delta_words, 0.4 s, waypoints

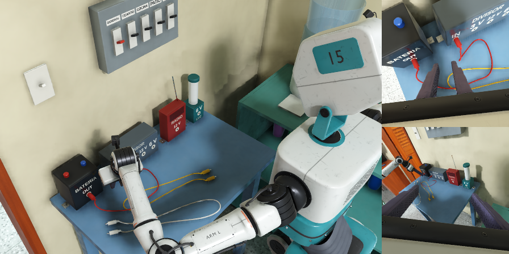R 463 717 1156, -92 39 -8, 9 39 92, 128. L -239 1015 820, -23 89 39, 87 1 50, 30. Base. Camera 1111, 1 68 74, 100 -1 0

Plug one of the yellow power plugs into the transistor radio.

R right 0 L right 67 up 4 away 29 cw 25 tipright 1 B500500500
